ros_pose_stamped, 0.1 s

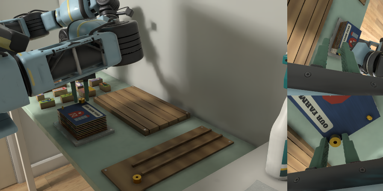R 413 78 860, 0 1 -100, -93 38 0, 27. L 550 80 993, -31 -55 -77, -87 -16 47, 24. Base. Camera 40 -853 1278, 52 76 -39, 81 -58 -5
right_pose: {position: {x: 0.4132, y: 0.0781, z: 0.8600}, orientation: {x: -0.557, y: 0.830, z: 0.002, w: 0.002}}
right_gripper: {position: 0.0271}
left_pose: {position: {x: 0.5495, y: 0.0801, z: 0.9926}, orientation: {x: 0.761, y: -0.554, z: 0.039, w: 0.336}}
left_gripper: {position: 0.0237}
base: {forward: 0.0000, left: 0.0000, turn_left: 0.000}

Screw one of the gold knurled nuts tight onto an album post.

right_pose: {position: {x: 0.4132, y: 0.0781, z: 0.8599}, orientation: {x: -0.558, y: 0.830, z: 0.002, w: 0.002}}
right_gripper: {position: 0.0231}
left_pose: {position: {x: 0.5497, y: 0.0801, z: 0.9925}, orientation: {x: 0.761, y: -0.554, z: 0.039, w: 0.336}}
base: {forward: -0.0001, left: -0.0001, turn_left: 0.000}
